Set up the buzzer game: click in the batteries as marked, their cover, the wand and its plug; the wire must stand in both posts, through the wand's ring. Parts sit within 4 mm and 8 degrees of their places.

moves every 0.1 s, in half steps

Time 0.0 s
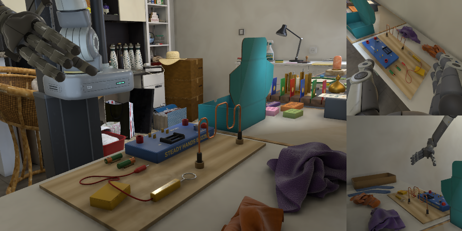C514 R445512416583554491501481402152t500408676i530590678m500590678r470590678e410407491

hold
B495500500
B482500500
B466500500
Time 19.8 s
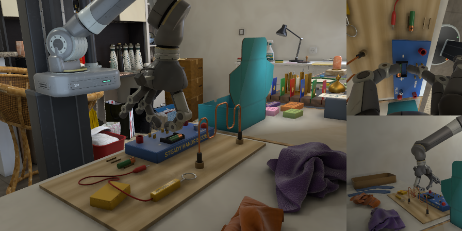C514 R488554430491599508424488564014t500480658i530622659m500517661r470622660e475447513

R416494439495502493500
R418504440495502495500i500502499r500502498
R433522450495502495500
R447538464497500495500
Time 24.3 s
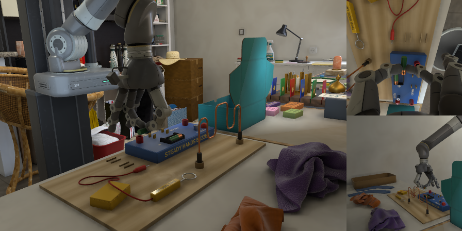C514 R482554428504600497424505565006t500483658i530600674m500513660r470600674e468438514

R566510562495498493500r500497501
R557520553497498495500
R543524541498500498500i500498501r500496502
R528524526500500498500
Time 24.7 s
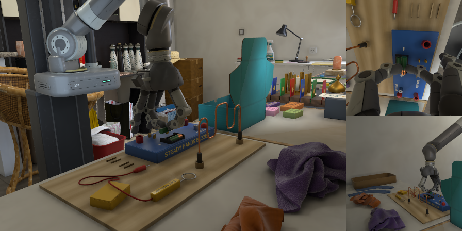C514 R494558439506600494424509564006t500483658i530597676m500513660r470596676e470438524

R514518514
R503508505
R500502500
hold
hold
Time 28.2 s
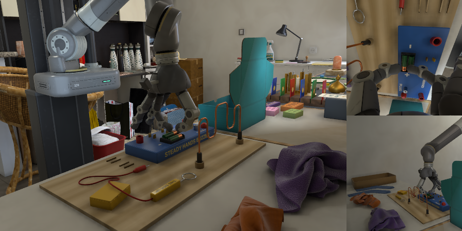C514 R498559437507600495424508564014t500480658i530624657m500517660r470624657e472441523

R500500500498500500500
hold
hold
R500502500
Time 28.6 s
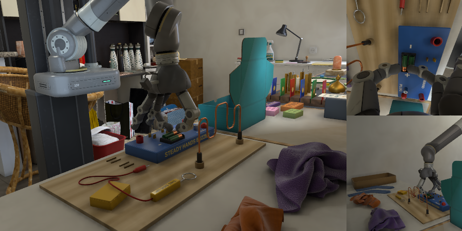C514 R498559437507600494424509564014t500480658i530624657m500517660r470624657e472441523

R500506500
R500512500
R500516500
R498518502m500501500
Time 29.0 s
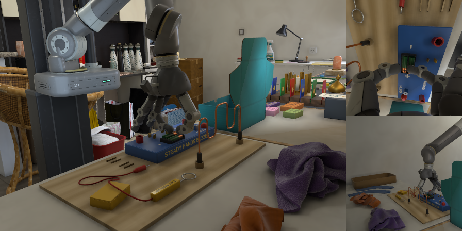C514 R498561437507600494424509564012t500480658i530624657m500515659r470624657e473441523

R498520500m500503502
R500518500
Rm500506504
Rt500501499m500507505
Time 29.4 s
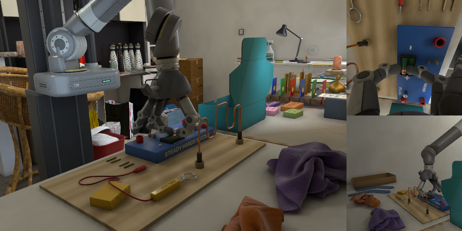C514 R498563437507600494424509564011t500480658i530624657m500514657r470624657e474442523

Rm500508506
hold
R498504500m500509507
R498496502
R498484502m500510507
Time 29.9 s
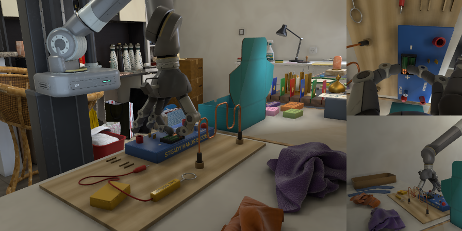C514 R498561437507600494424509564014t500480658i530624657m500518661r470624657e473442523

R496472499
R485466490503500505500m500502501
R475466478507500507500m500496497
R470470473507500507500m500494496
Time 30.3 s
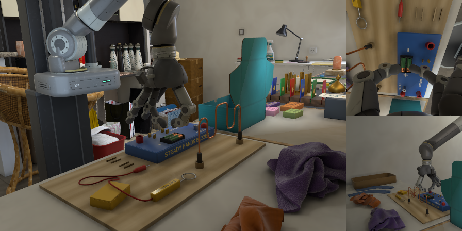C514 R494554434503600497423504564017t500480657i530624657m500521662r470624657e471440522

R471474478507500507500
R484484488
R495496495502500502500
hold
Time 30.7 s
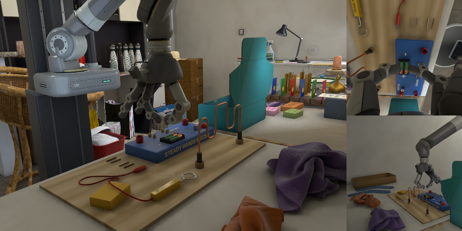C514 R491551431501600500423500564014t500480657i530624657m500518660r470624657e470440518

hold
Rt500499501
Rt500492508m500508507
Rt500471520m500530518
Rt500443520m500550519
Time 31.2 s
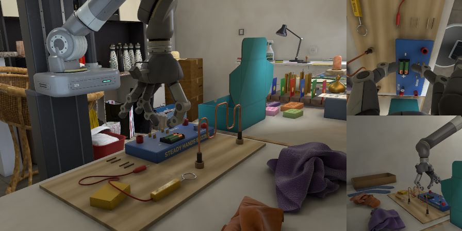C514 R491552431500600500423500564046t500466671i530624657m500535674r470624657e471440518

Rt500437511m500558511
Rt500454501
Rt500474496m500526497
Rt500489496
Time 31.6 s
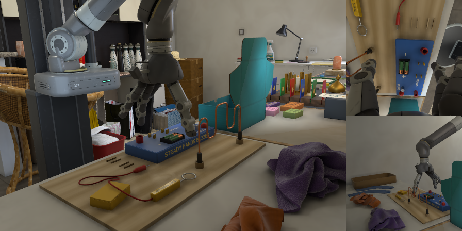C514 R491552431500600500423500564152t500411677i530624657m500587679r470624657e471440518

Rt500495498m500506498
R496500497t500502499m500498499
R472500484500496500500t500510499m500489499
R444500466500490502500t500511500m500489500
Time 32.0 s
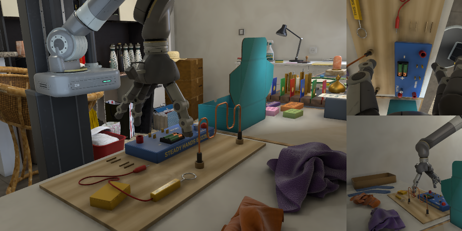C514 R487552429500600500422500562144t500415676i530624657m500582678r470624657e470439517

R422502442502486502500t500510499m500489499
R414506425502484502500t500508500m500489500
R429510403502482502500t500507500m500489500
R454516388502482502500t500506500m500488500
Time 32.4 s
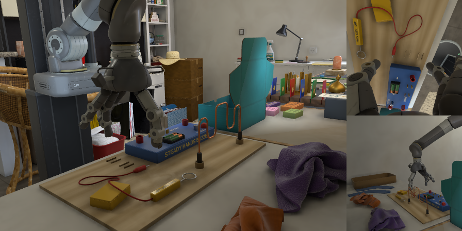C514 R471553411498600501414498551121t500425676i530624657m500569678r470624657e465441502

R473520379500484502500t500506500m500488500
R485522381500484500500t500507499m500488500
R492520392500484500500t500508499m500488500
R495518406498488500500t500508499m500488500
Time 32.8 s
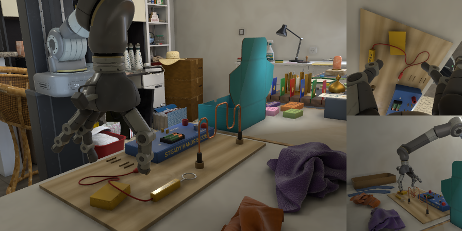C514 R467558386497600502409496540098t500433676i530624657m500554678r470624657e461455479

R497512425498492500500t500509500m500488500
R498506443t500509500m500488500
R501506468t500510500m500490500
R501504490t500510500m500495500
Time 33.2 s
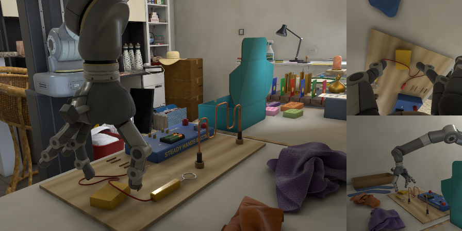C514 R467560375497600502408496538075t500442676i530624657m500541678r470624657e456465469

Rt500510500m500497500
Rt500511500m500498500
R500500500t500512500
Rt500501500i500499501m500495499
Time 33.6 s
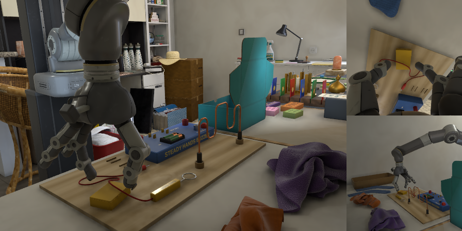C514 R467560375497600502408496538062t500454676i530624657m500539678r470624657e456465469

Rt500503499i500495504m500491498r500496504
R499500496t500501500i500501500m500499500r500501500
R492504475t500506500i500499501m500496500r500499501
R486512456t500504500i500503498m500505501r500502498
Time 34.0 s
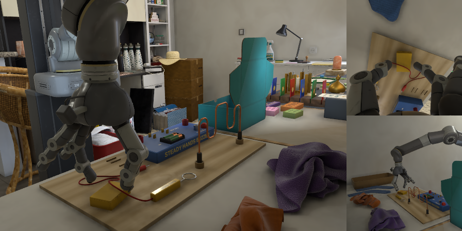C514 R466560372497600501408496538054t500457676i530623658m500534678r470622659e455467467

R489522466
R497528490
R503524505
R503520508
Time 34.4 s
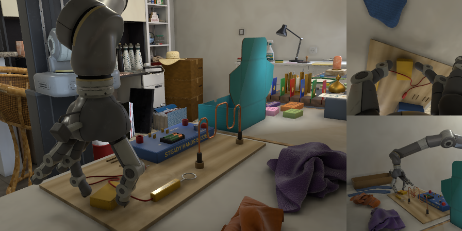C514 R465566369497600502408496538057t500458676i530625657m500538678r470622659e453473463

R506512517
R510504526
R514498530498500500500
R512498530
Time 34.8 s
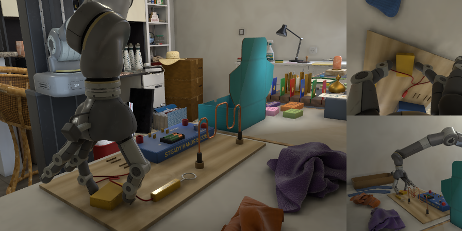C514 R467567375497600501408497538057t500458676i530625657m500538678r470622659e456469467

R512500530
R512500528
R514500530
R512498530
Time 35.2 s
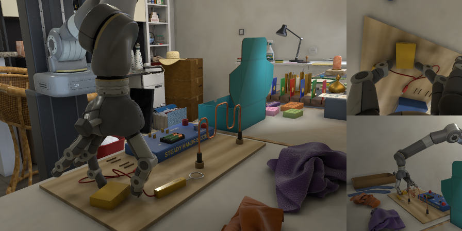C514 R470567381497600501408497538057t500458676i530625657m500538678r470622659e460465472

R512498530
R510500528
R508500517
R502500502
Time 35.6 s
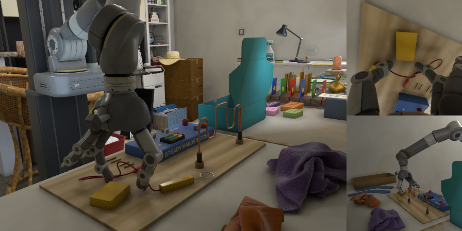C514 R472566386497600501408497538057t500458676i530625657m500538678r470622659e462461477

R494500485
R488500472
R483500461
R482500459
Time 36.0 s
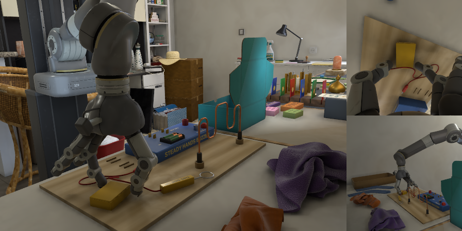C514 R470566381497600501408497538057t500458676i530625657m500538678r470622659e460465472

R487502468
R493500479
R496500489
hold
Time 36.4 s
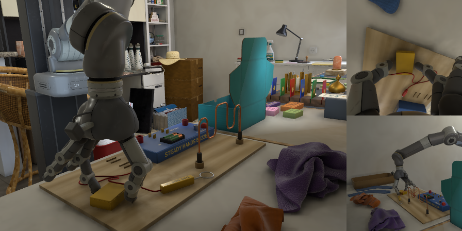C514 R468567375497600501408497538057t500458676i530625657m500538678r470622659e457468468

hold
hold
R500484500
R498468500
R498464500
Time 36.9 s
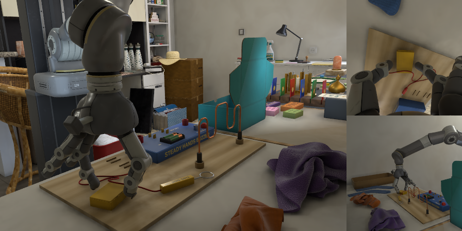C514 R467563375497600501408497538057t500458676i530625657m500538678r470622659e457466469

R500472500502500500500
hold
hold
hold
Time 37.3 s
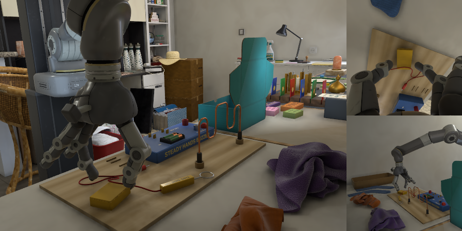C514 R467560375497600501408497538057t500458676i530625657m500538678r470622659e456465469

hold
R500514500
R500526502
R498530502
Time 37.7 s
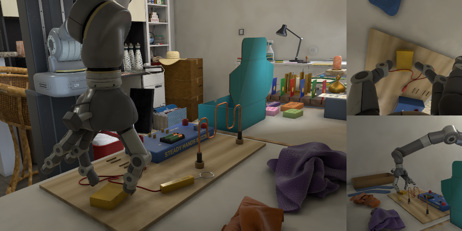C514 R467563375497600502408496538057t500458676i530625657m500538678r470622659e456466468

R500524500
R500518500
R500512500
hold
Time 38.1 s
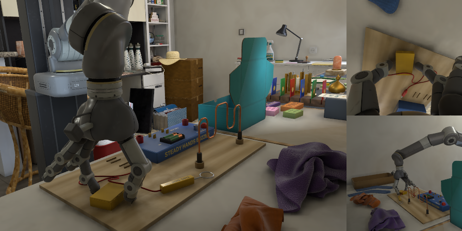C514 R467567375497600502408496538057t500458676i530625657m500538678r470622659e457468468

hold
hold
Rt500505500m500495500
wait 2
Rt500505500m500495500
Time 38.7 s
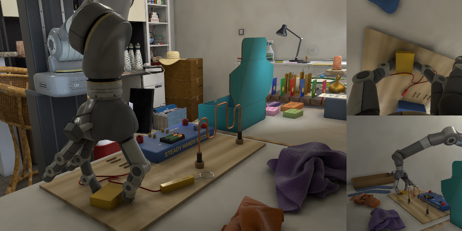C514 R467567375497600502408497538049t500462676i530625657m500534678r470622659e457468468

Rt500505500m500495500
hold
Rt500501500m500499500
Rt500510497i500498502m500484495r500501499
Rt500520494i500495505m500468488r500497502
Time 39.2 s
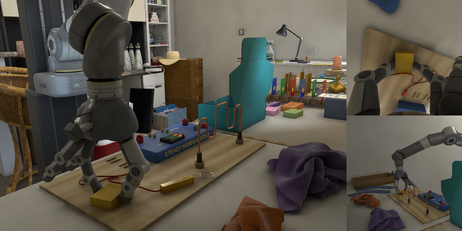C514 R467567375497600502408497538042t500465676i530624657m500531678r470622660e457468468

Rt500528490i500492507m500458481r500493505
Ri500492507r500492506
Rt500529490i500492506m500459482r500495504
Ri500492506r500498501
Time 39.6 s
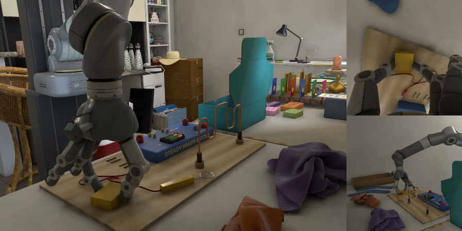C514 R467567375497600502408497538039t500466675i530615665m500529677r470609670e457468468

Ri500493505
Ri500493505r500499500
R500498500i500496503r500495503
R500494498r500493504
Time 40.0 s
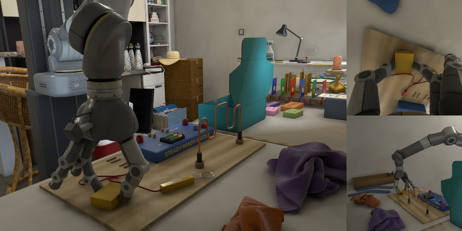C514 R467567375497600502408497538039t500467675i530608670m500529677r470608670e457468468

R499488496487500504500e523488526
R497484495466500513500i500501499r500495503
R501480496450500521500r500496502
R497478490442502524500
